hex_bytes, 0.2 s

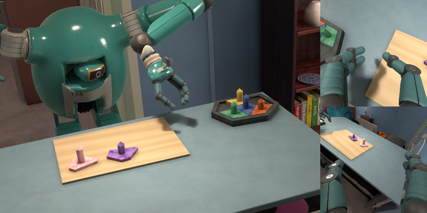R -637 573 1533, 68 31 -67, -60 -31 -74, 126, tips 0 -75 146, 12 74 147, -12 74 147. L -2 695 1502, 45 74 -50, -75 1 -66, 37, tips 0 28 146, 12 -26 146, -12 -26 147. Base. Camera 799, -4 43 90, 100 9 0

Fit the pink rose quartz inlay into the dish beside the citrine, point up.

8008008008008008000008008008008008008008008008007F89A07B76257D39FDB46800800800800800800800800800800800800
